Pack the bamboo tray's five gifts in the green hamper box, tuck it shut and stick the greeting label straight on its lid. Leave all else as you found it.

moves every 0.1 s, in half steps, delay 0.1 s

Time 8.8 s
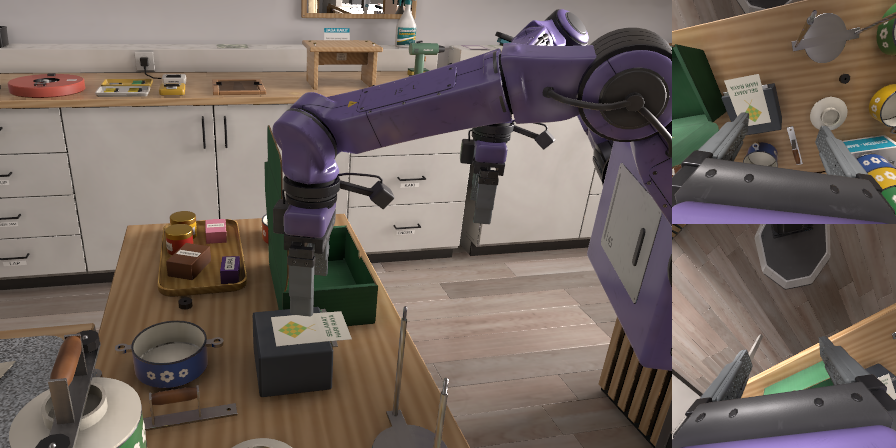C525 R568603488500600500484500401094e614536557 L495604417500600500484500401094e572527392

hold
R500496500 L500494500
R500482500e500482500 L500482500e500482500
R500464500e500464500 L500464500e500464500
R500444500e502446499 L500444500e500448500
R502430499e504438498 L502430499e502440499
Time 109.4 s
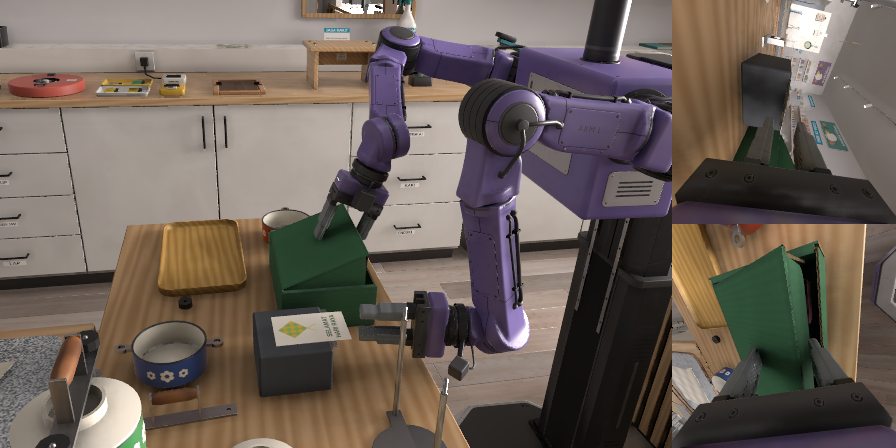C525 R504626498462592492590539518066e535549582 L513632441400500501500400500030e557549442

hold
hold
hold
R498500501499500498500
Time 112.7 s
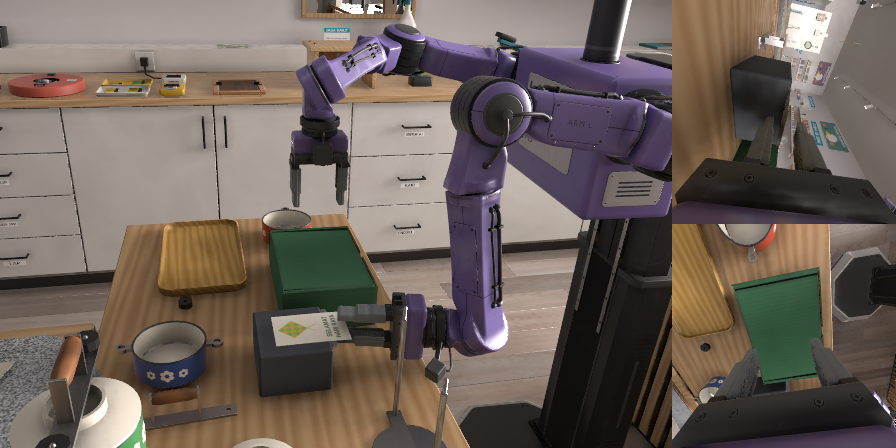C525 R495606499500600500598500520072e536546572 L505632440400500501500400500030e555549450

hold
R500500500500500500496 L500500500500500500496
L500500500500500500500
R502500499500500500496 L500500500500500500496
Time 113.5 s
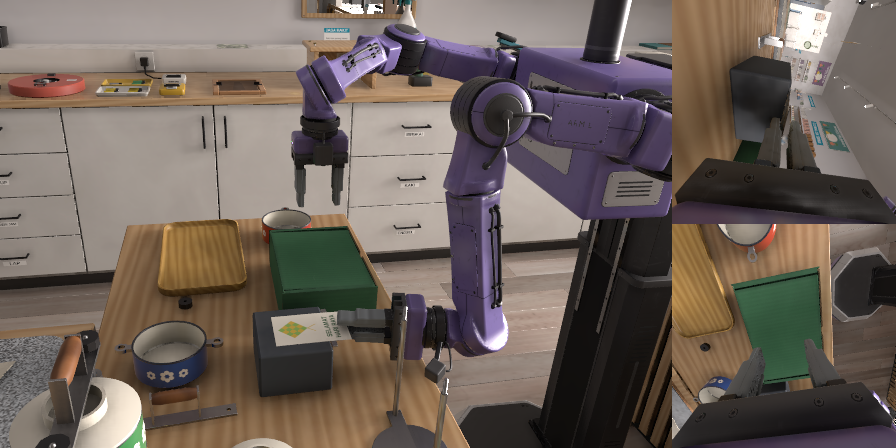C525 R495606499500600500598500520056e536546572 L505632440400500501500400500014e555549450

hold
R501500502500500500496 L502500499500500500497
hold
R500500500500500500496 L503500501500500500497
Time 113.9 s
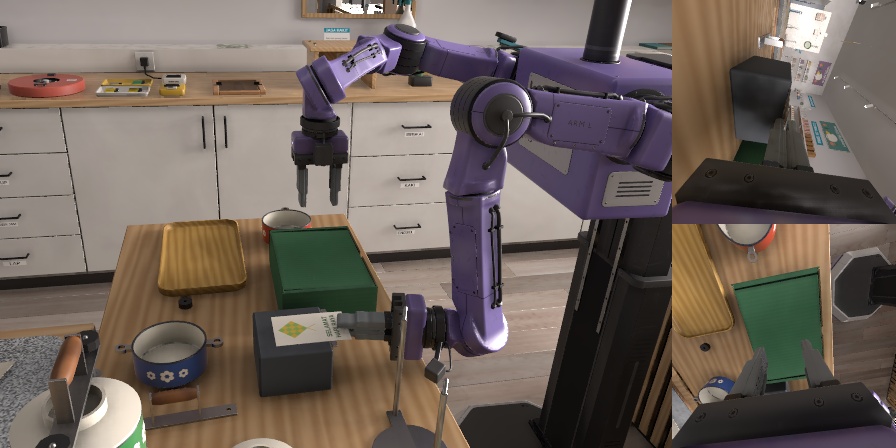C525 R495606499500600500598500520048e536546572 L505632440400500501500400500004e555549450

R500500500 L501500502
R500500500500500500496
hold
R501500502500500500496
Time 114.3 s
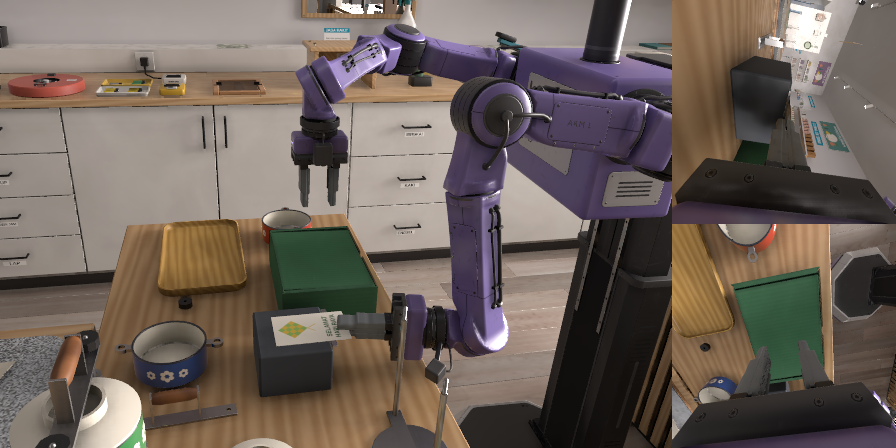C525 R495606499500600500598500520040e536546572 L505632439400500501500400500000e555549450

hold
R500498500500500500496
R500498500
R500498500500500500496
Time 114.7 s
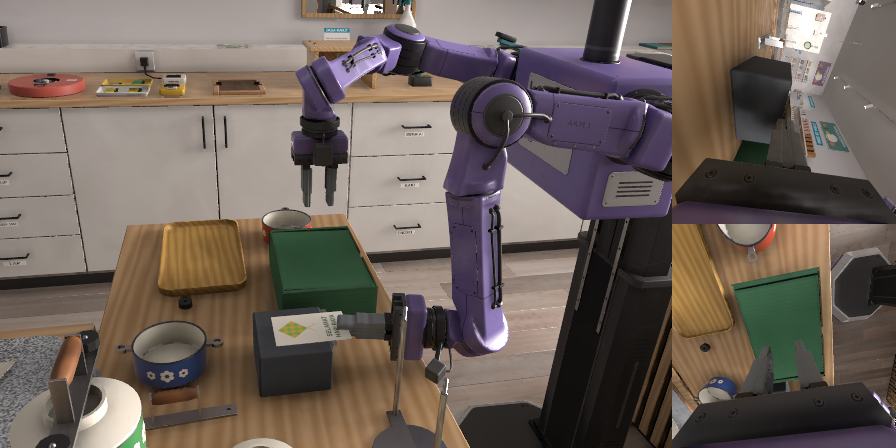C525 R495606499500600500598500520032e536546572 L505632439400500501500400500000e555549450

hold
R501500502500500500496
hold
R500500500500500500496
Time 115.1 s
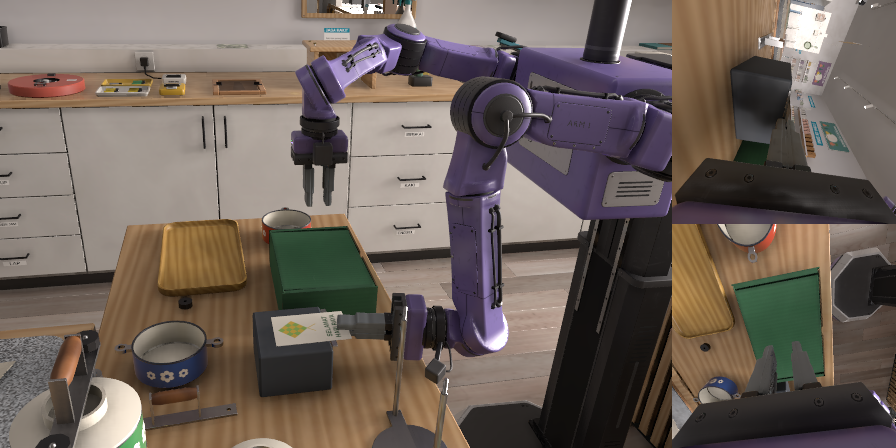C525 R495606499500600500598500520024e536546572 L505632439400500501500400500000e555549450

hold
R502500499500500500496
hold
R503500501500500500496
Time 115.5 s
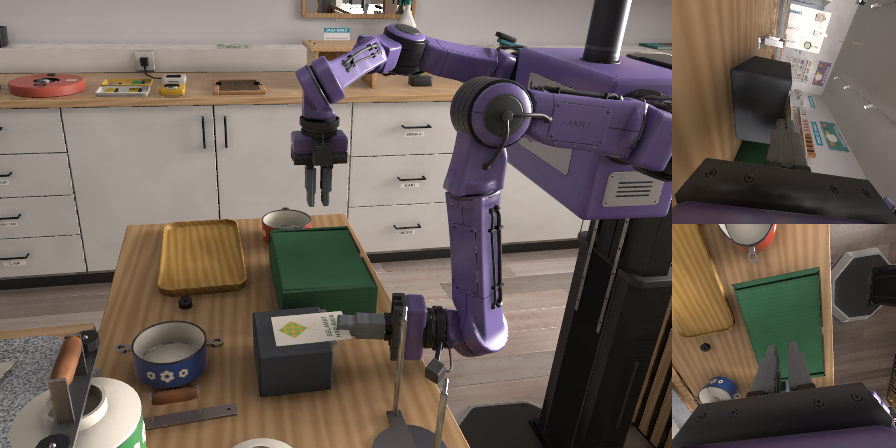C525 R495606499500600500598500520016e536546572 L505632439400500501500400500000e555549450

hold
R501498502500500500497
hold
R500500500500500500497
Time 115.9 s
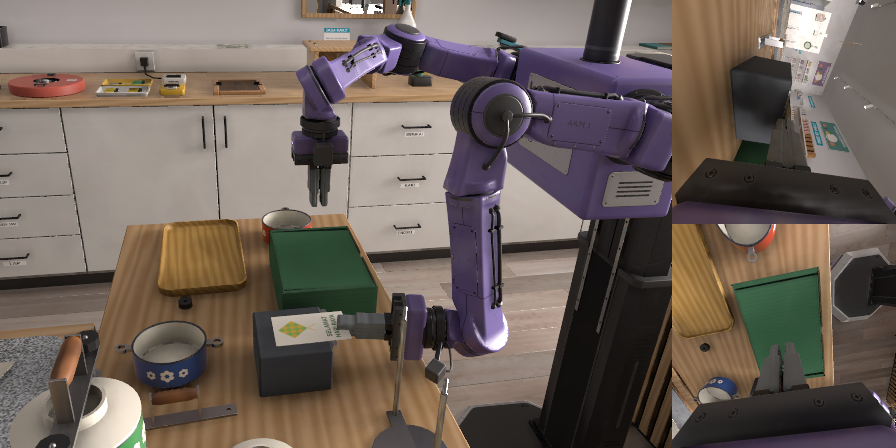C525 R495606499500600500598500520008e536546572 L505632439400500501500400500000e555549450

R500500500
R494502496 L505494502
R482504488 L515486504
R469508479 L529480507
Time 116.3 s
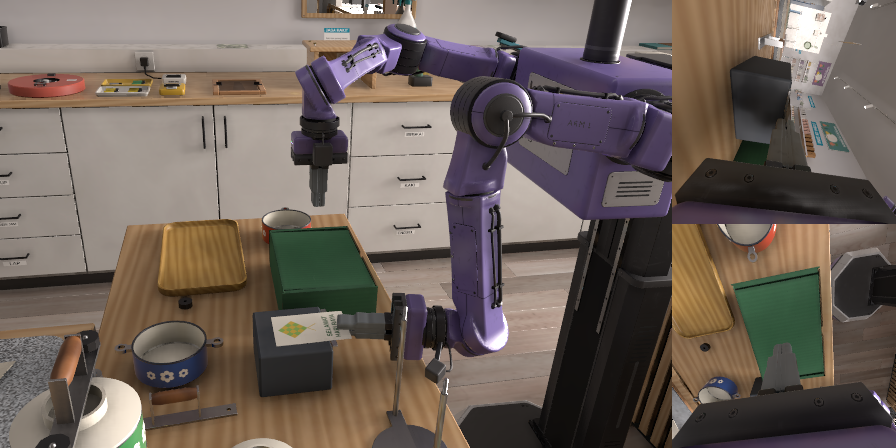C525 R495606499500600500598500520000e537546572 L505632439400500501500400500000e555549450

R459510472 L542476510
R458510469 L546472515
R458510469 L544466524
R464508474 L534456542
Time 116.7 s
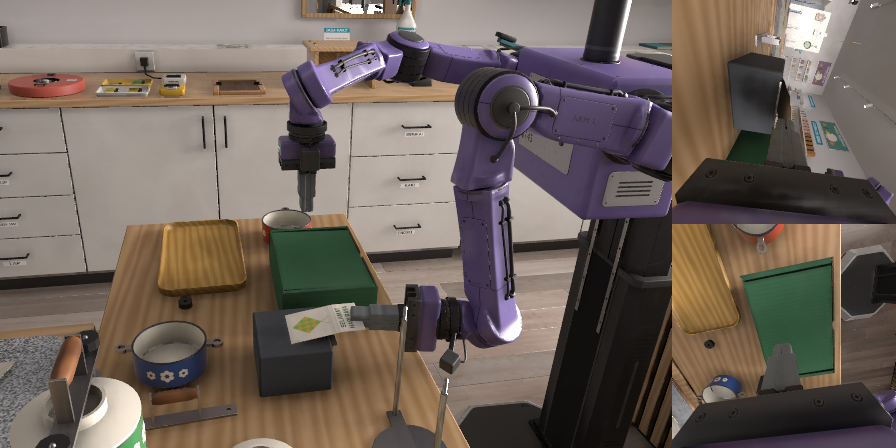C525 R490608495500600500598500520000e538549564 L510629441400500501500400500000e556546449

L519448562500500500500
R488502492 L504446583501500497500
L491456603502500495500
L483470619502500490500
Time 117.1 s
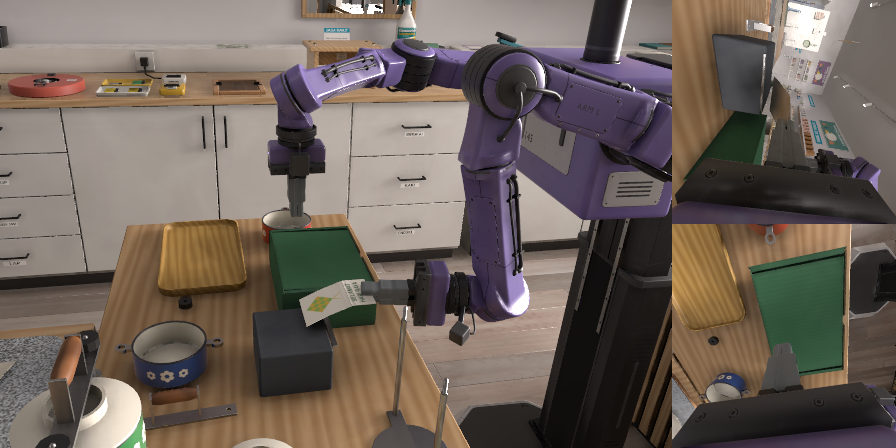C525 R486609492500600500598500520000e540552556 L514621450400501501499400500000e558538450

L480486632503502488500
L478494637502502484500e515464572
L478498639503502483500e514472551
L478500639503502483500e510482528
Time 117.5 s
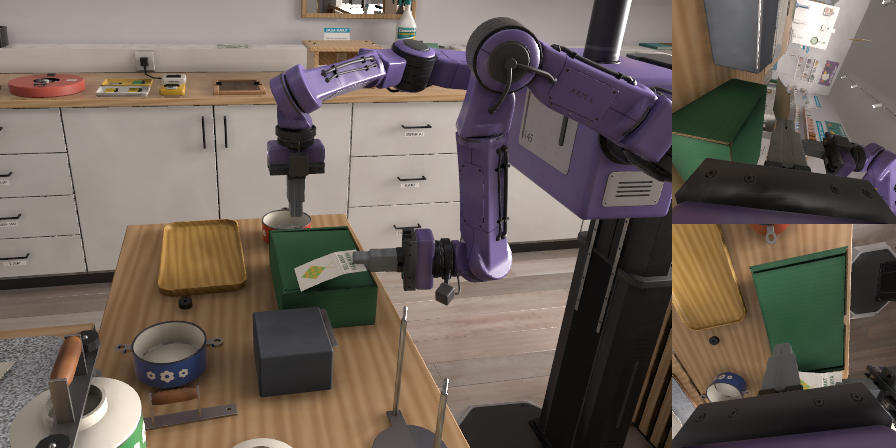C525 R485609492500600500598500520000e540552556 L510618470400507501493400499000e560531461

L478504637503502483500e503494512
R500500500 L478512623504502485500e498508514
L482528598503500488500e489526514
L488540567502500490500e482542504
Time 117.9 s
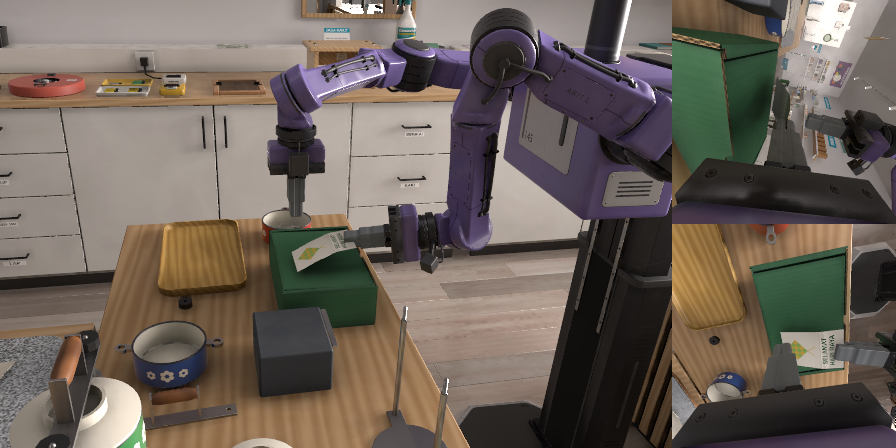C525 R485609492500600500598500520000e540552556 L507619490401516501484401497000e561530465

L492546536e479550492
L494538516e482544484
L497526503
L498514501
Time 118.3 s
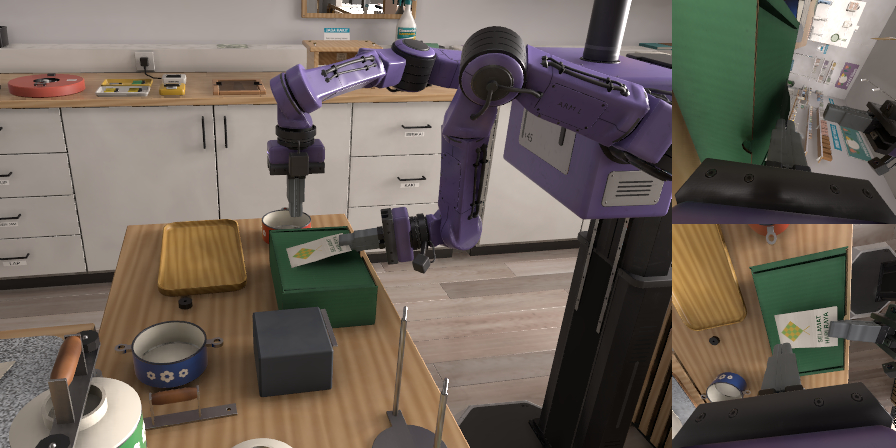C525 R485609492500600500598500520000e540552556 L506626496402519501481402496000e558536465

hold
hold
hold
hold
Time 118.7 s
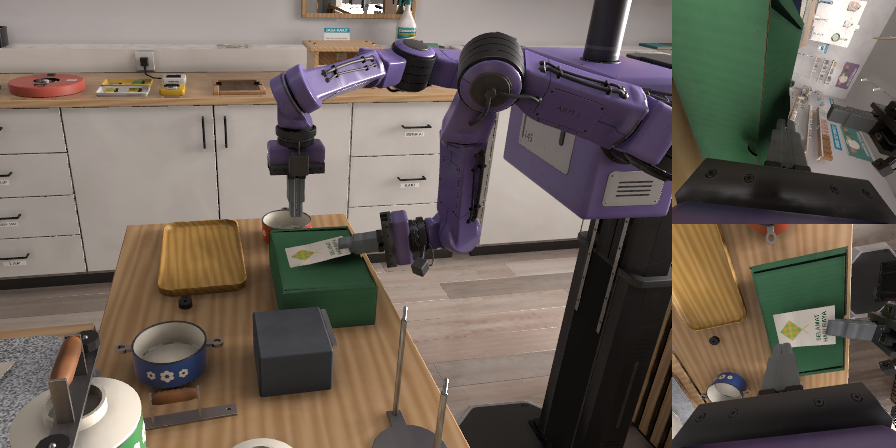C525 R485609492500600500598500520000e540552556 L506627496402519502481402496000e557538464

R500520500
R499544498
R499576498e498540496
R498596496e499556494
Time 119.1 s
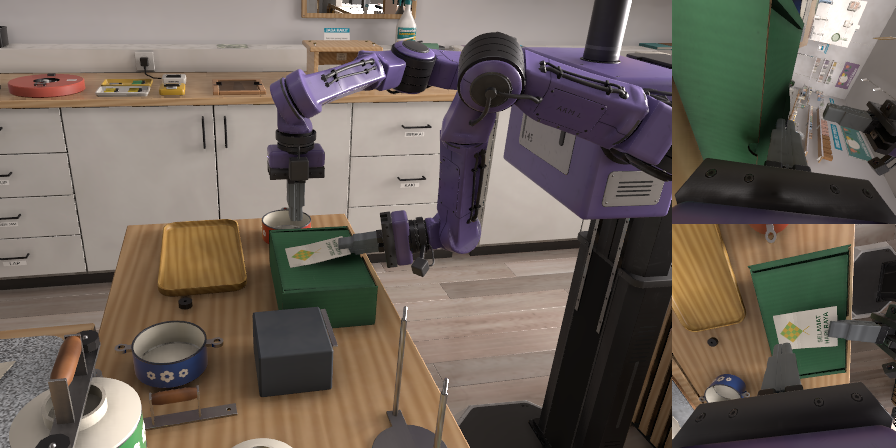C525 R485612492500600500598500520000e540553556 L506627496402519502481402496000e557538464

R498598496e502556490
R500590496
R501570497
R502552499
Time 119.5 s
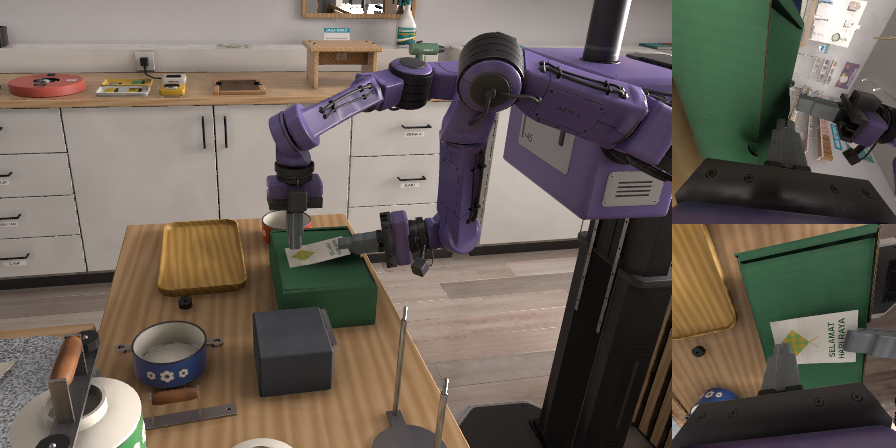C525 R485625492500600500598500520000e540561554 L505627496402519502481402496000e558538464

R500530500
hold
hold
hold
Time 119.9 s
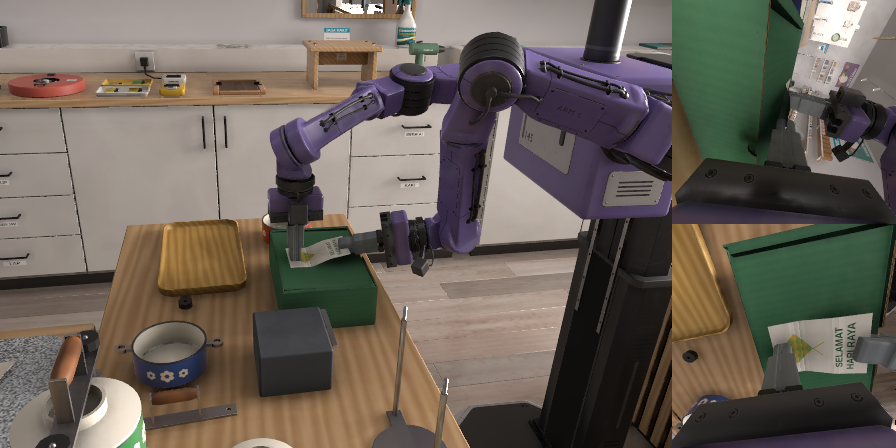C525 R485631491500600500598500520000e540564553 L505627496402519502481402496000e557538464

R500506500500502500500 L502502499500500500513
hold
hold
L500500500
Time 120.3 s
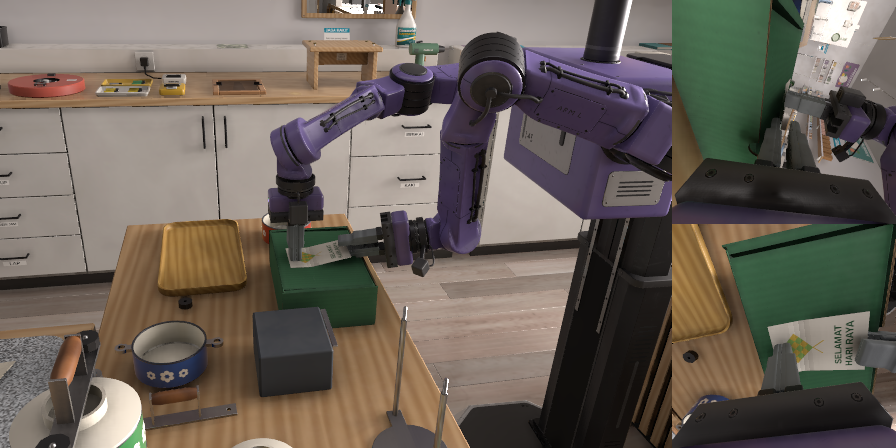C525 R485631491500600500598500519000e540564553 L506627496402519502481402496013e557538464

L503500501
L515498504
L534498507
L551500510
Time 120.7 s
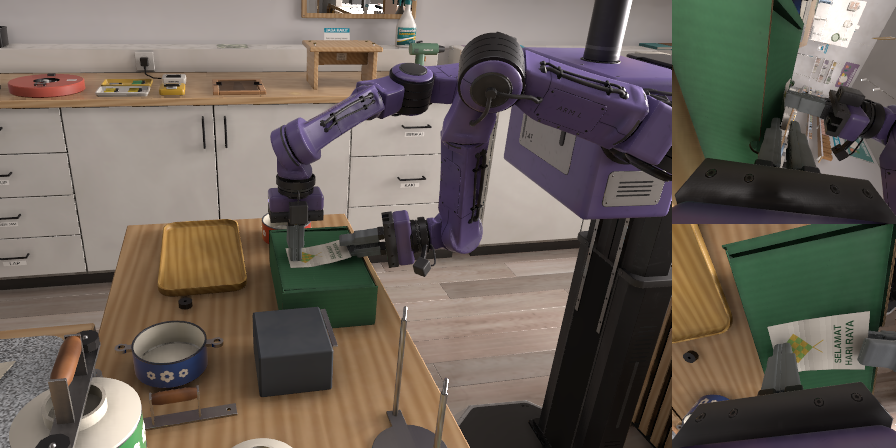C525 R485631491500600500598500519000e540563554 L507627496402519502481402496013e557538464

L560504513
L562510512
L559518511
L541532508
